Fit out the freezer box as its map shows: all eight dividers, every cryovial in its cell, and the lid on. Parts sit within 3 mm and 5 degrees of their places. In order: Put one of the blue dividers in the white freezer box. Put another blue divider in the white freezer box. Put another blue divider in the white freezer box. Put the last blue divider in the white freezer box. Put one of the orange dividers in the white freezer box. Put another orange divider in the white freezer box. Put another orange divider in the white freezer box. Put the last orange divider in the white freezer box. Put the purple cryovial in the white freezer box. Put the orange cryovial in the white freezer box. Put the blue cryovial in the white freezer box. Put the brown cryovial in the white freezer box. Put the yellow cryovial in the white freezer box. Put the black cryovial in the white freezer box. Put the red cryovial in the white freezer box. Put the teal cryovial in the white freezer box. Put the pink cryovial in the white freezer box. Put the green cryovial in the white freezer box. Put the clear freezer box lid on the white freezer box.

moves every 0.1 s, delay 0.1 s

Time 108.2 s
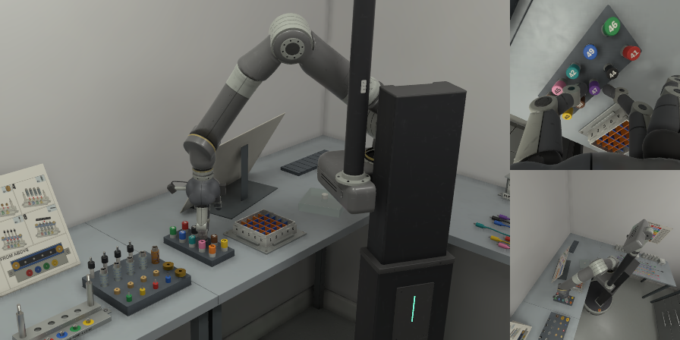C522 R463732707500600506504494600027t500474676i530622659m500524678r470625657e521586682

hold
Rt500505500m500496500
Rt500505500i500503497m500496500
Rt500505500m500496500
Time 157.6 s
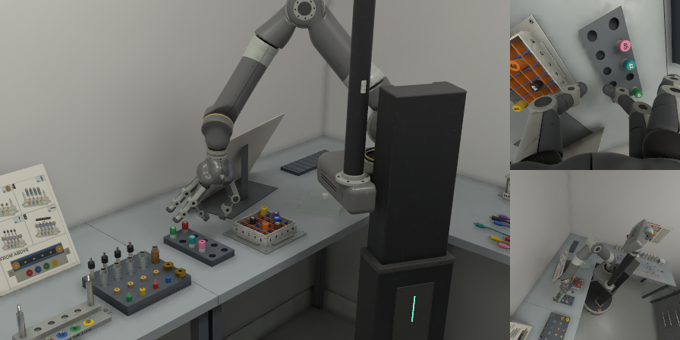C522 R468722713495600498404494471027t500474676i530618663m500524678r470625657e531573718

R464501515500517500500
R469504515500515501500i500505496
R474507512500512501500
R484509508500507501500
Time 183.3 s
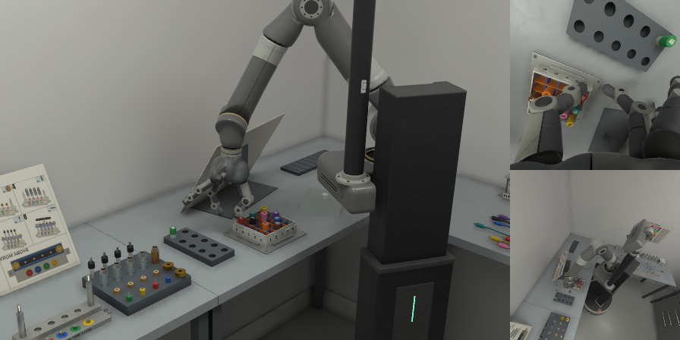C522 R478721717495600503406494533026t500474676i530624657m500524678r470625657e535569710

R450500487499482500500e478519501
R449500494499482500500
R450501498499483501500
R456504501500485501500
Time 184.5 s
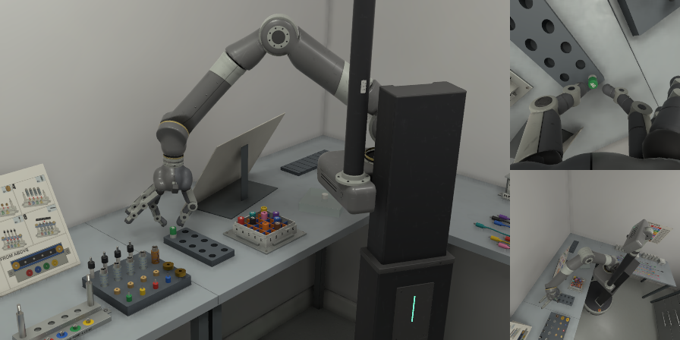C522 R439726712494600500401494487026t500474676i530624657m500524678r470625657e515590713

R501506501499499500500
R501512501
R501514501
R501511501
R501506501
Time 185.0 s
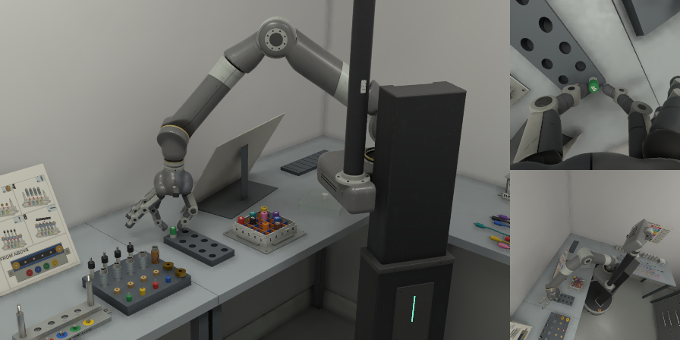C522 R439731712494600499401494486026t500474676i530624657m500524678r470625657e513592714

hold
hold
Rt500505500m500495500
Rm500494500
R500500500t500505500m500494500
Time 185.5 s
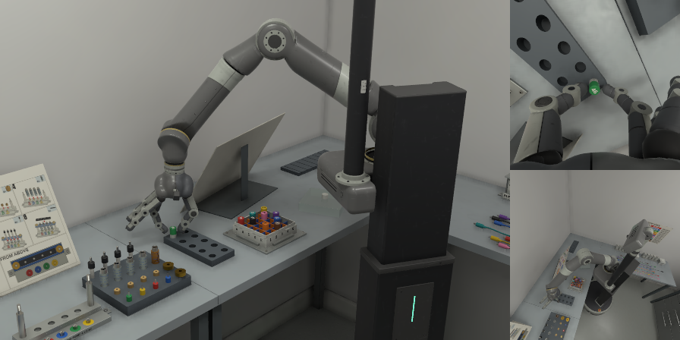C522 R439732712494600499401494486025t500475676i530624657m500523678r470625657e513593714

Rt500505500m500494500
Rt500501500m500497499
Rt500504498i500498502m500493497r500498501
Rt500507497i500493506m500489495r500494505
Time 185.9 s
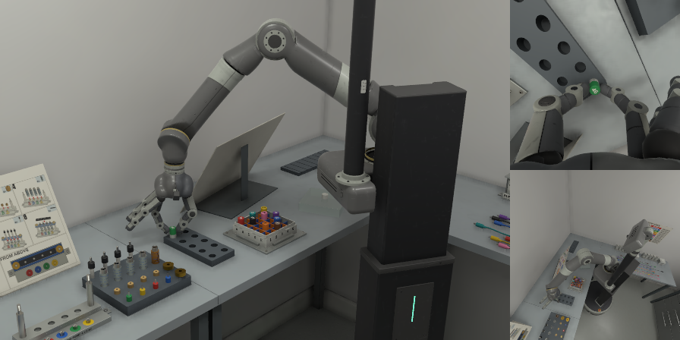C522 R439732712494600499401494486017t500478676i530624657m500518679r470625657e513593714

Rt500508497i500493506m500488495r500493506
Rt500508497i500492506r500492506
Ri500492506m500488496r500492506
Ri500492506r500492506
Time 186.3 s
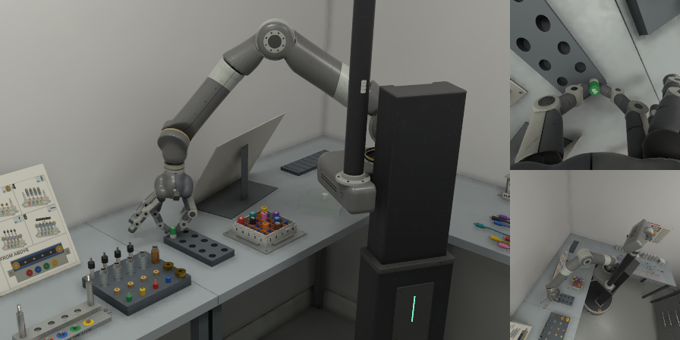C522 R439732712494600499401494486015t500479676i530616664m500517678r470616664e513593714

Ri500492505r500492505
Ri500492505r500492505
R500498500i500492505r500492505
R500492500i500492505r500492505
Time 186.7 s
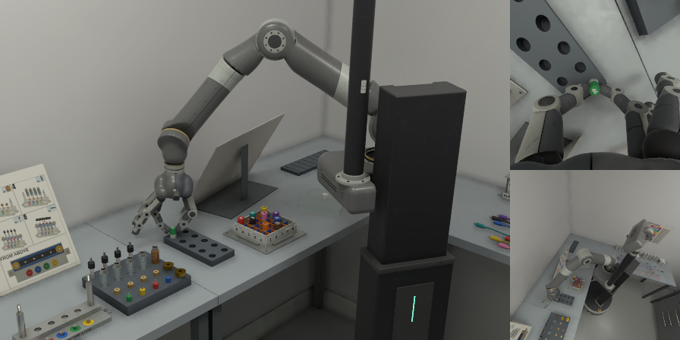C522 R439732712494600499401494486015t500479676i530606670m500517678r470607670e513593714

R501484500i500492504r500492505
R502474500
R504467500500499500500
R517471500500494500500i500497501r500499500
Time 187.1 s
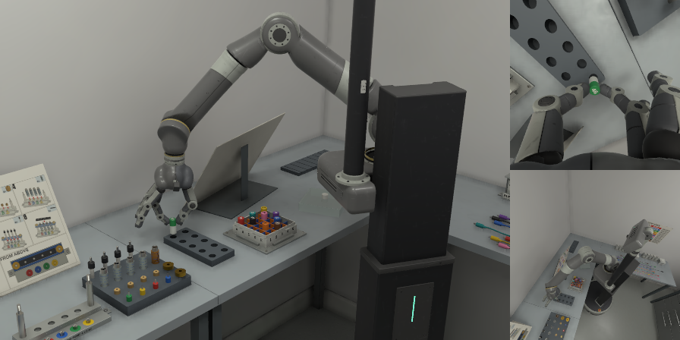C522 R439723712494600499401494486015t500479676i530598675m500517678r470598675e516589714

R532478500500489500500
R543488500500487500500
R547496501501485499500i500499501r500498500
R549500500501484499500
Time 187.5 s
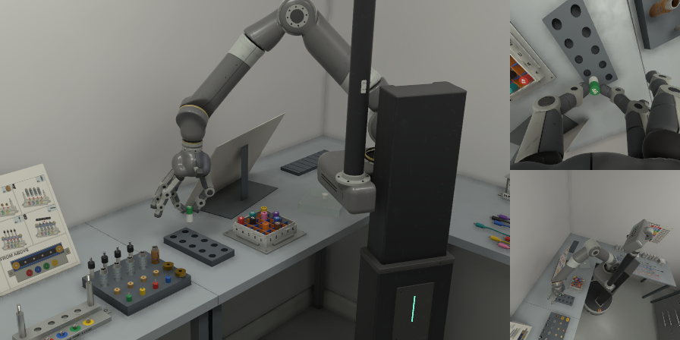C522 R455715712493600498405493469015t500479676i530595676m500517678r470598675e527577716

R549500501500484499500
R549500503500484499500
R549500505500484499500
R549500508500485499500
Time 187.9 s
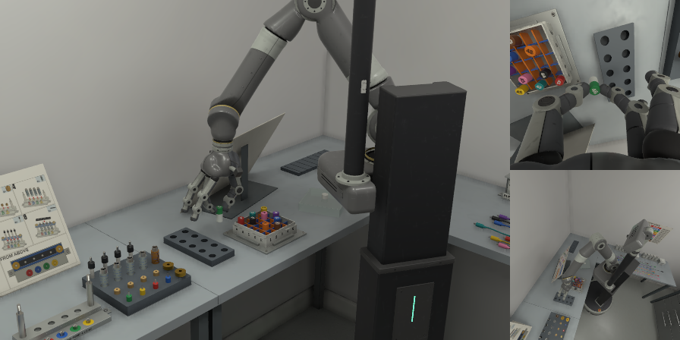C522 R477715713494600497416494446015t500479676i530595677m500517678r470595676e538568719

R546501510500485499500
R540505509500487499500
R531509507500490499500
R518509504500494499500
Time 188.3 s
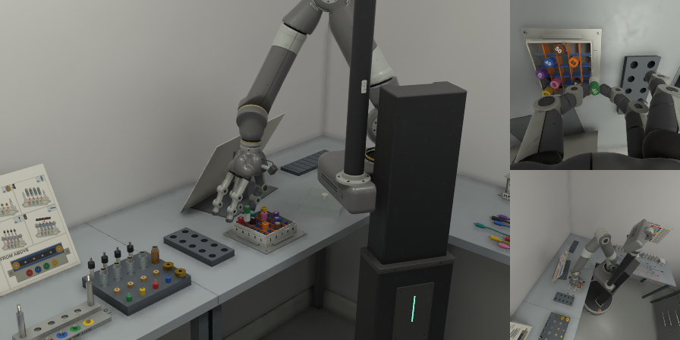C522 R496717716495600496430494429015t500479676i530595677m500517678r470595676e548563722

R507508502
R502506501
hold
R500501500500500500500
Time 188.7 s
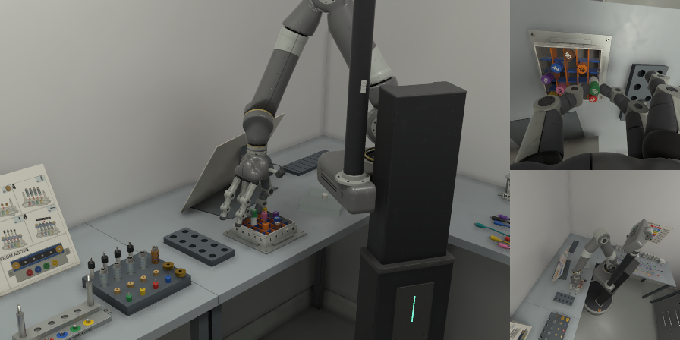C522 R499720717496600496432494427015t500479676i530595677m500517678r470595676e548563724

hold
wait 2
R500505500
R500511501500499500500
R499515501
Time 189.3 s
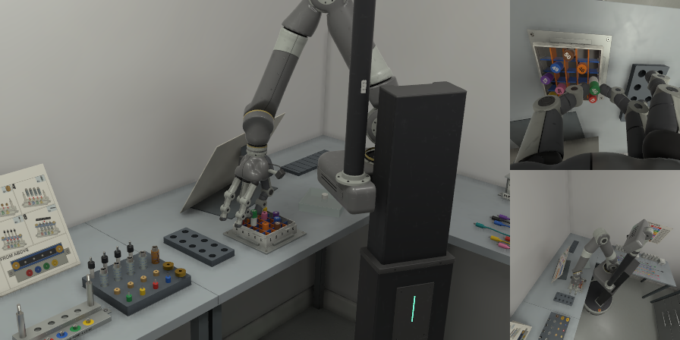C522 R499721717496600496432494427015t500479676i530595677m500517678r470595676e547564724

R500516500
R501515500
R500512500
R500508500
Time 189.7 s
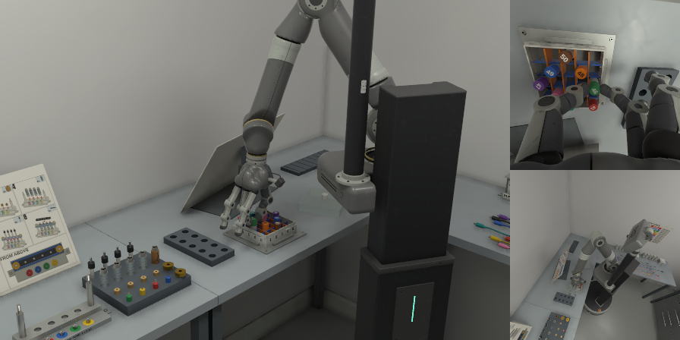C522 R499728717496600496433494426015t500479676i530595677m500517678r470595676e540568725

R500505500t500506498m500491497r500499501
R500502500t500502499m500497499r500499500
R501501500t500499500m500501500r500500499
Rt500498500m500502500r500501500
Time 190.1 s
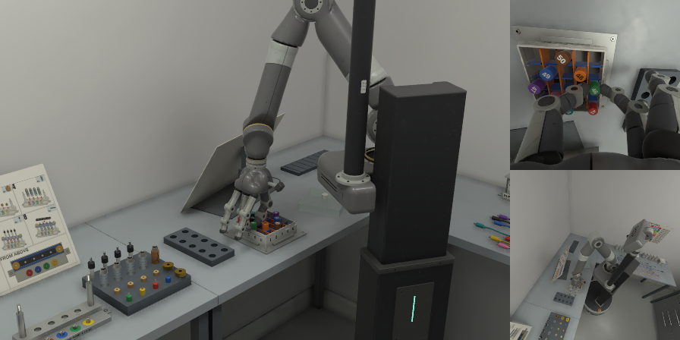C522 R499730718496600496433494426015t500479676i530595677m500517678r470595676e538569725

Rt500497500m500503500r500501500
Rt500497500m500503500
hold
Rt500499500m500502500
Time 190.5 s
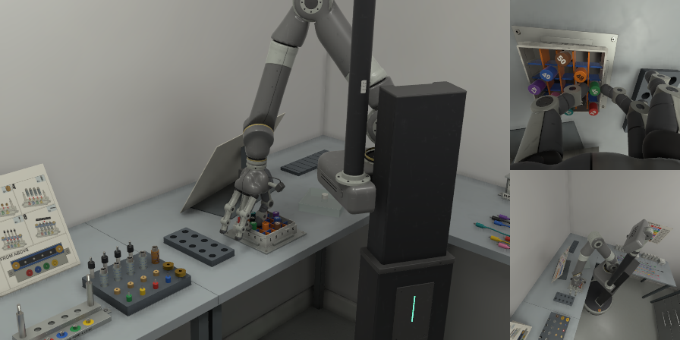C522 R499731718496600496433494426023t500475676i530595677m500521678r470596676e538570725

R500500500t500501500m500501500
Rt500501500i500515492m500501500r500514493
Ri500522487r500517491
Ri500522486r500516490
Rt500499500i500514490r500515489
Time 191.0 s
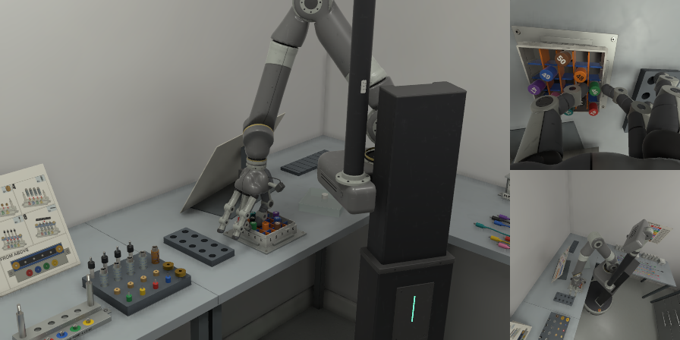C522 R499731717496600496433494426023t500476676i530611668m500522678r470609669e538570725

R500498500i500510492r500513490
R500491500
R501483501500501500500i500504496r500505496
R506475507500504500500
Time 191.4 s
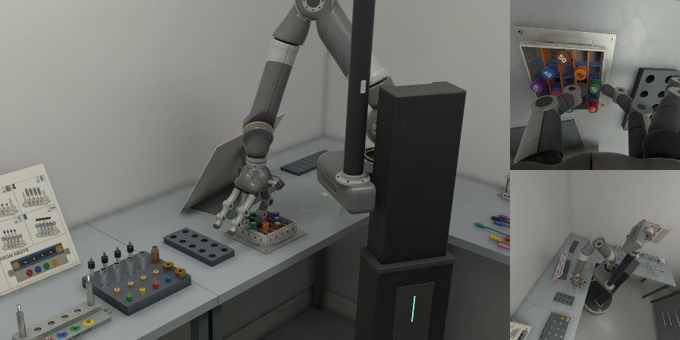C522 R499728717496600496433494426024t500475676i530623659m500522678r470623659e539569725

R512473516500507500500t500496500m500504500
R520482526500512500500t500488500m500513500r500501499
R526494534500517499500t500480500m500520500
R528500538500518499500t500474500m500525500
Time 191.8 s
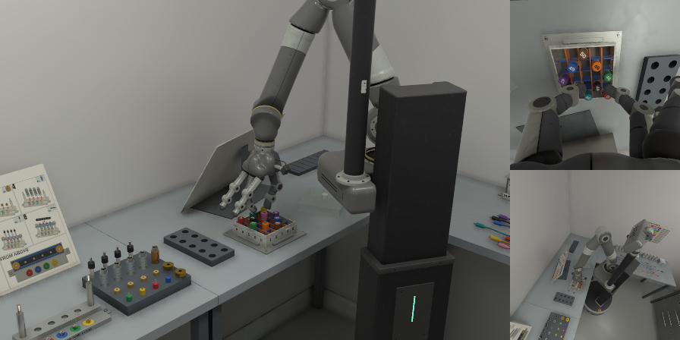C522 R506719726495600497423494437038t500469676i530624657m500530678r470624657e552562726

R528501538501518499500t500472500m500527500
R529500537501519499500t500471500m500528500e512496505
R529499536500519499500t500470500m500528500
R529500537500518499500t500471499m500528499
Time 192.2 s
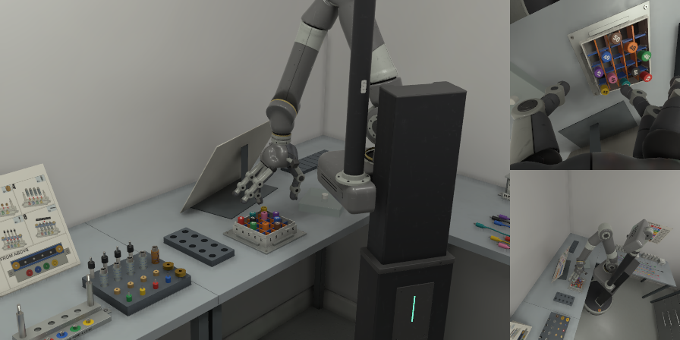C522 R518719743495600498408495462102t500438677i530624657m500562679r470625657e559560730

R530500537501518499500t500479500m500522499
R531500535501518499500t500487500
R532500534500518499500t500494500
R533500533500518498500t500494499
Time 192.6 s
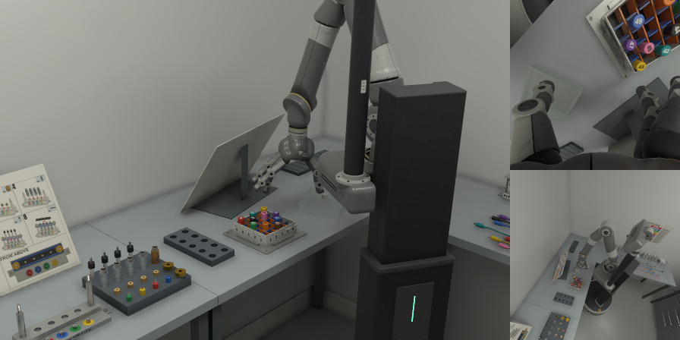C522 R532719759496600500401496490152t500413677i530624657m500589678r470625657e565559735

R534500532501518498500t500496499
R535500530501518499500t500498499
R536501528500518499500
R534508526500516499500
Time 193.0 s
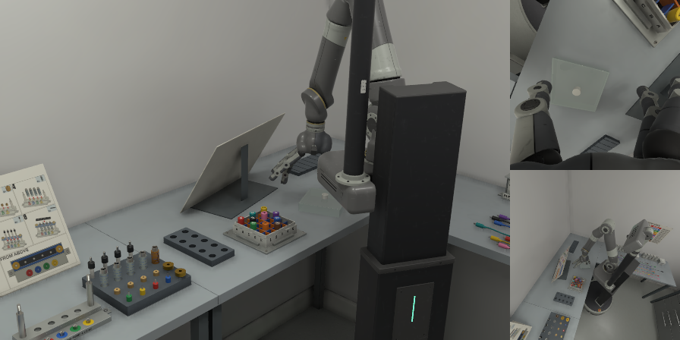C522 R548719773497600500402497518152t500409676i530624657m500589678r470625657e572559740

R528515522500514499500
R517518514501509499500
R507517506t500498500m500502500
R502510501
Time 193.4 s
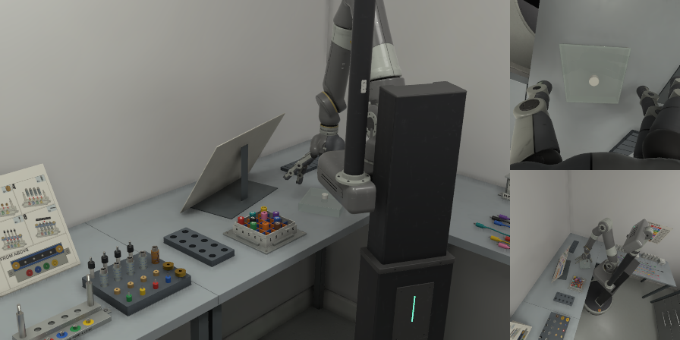C522 R558726781498600500406498535152t500409676i530624657m500589678r470625657e574563750

Rm500501500
R500499499500500500500
hold
R499500500
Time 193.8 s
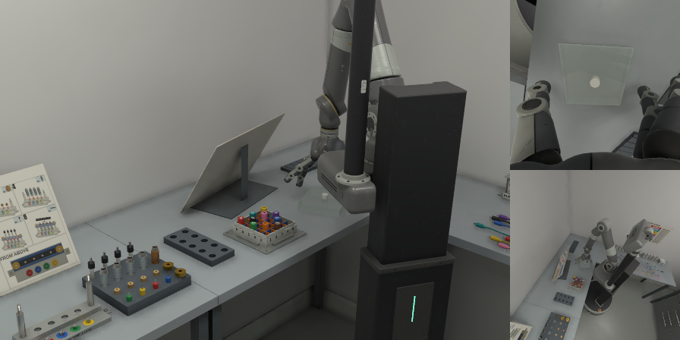C522 R558727781498600501406498535152t500407676i530624657m500591678r470625657e573564752

hold
hold
hold
R500507500
R499514500
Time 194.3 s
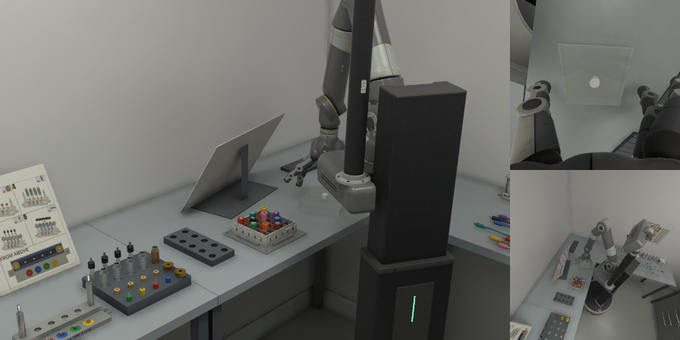C522 R558728781498600501406498535152t500407676i530624657m500591678r470625657e573564752

R499519500
R500521500
R500519499
R500515500
